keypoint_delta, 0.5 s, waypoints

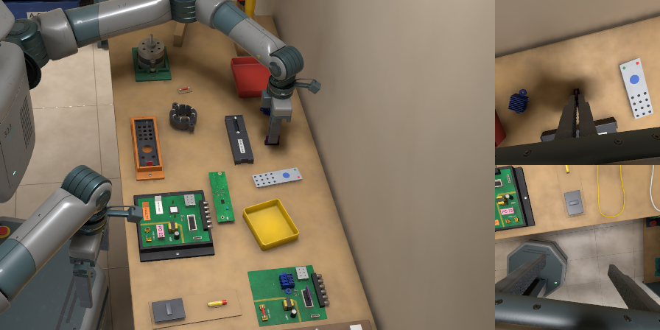R -188 1257 832, 0 100 0, -11 0 -99, 128. L 204 1400 1394, 0 100 0, 10 0 -100, 6. Camera 2207, 7 73 67, 100 -10 0

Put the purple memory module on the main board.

R500500500500500500500500500 L480436474501500508513499496
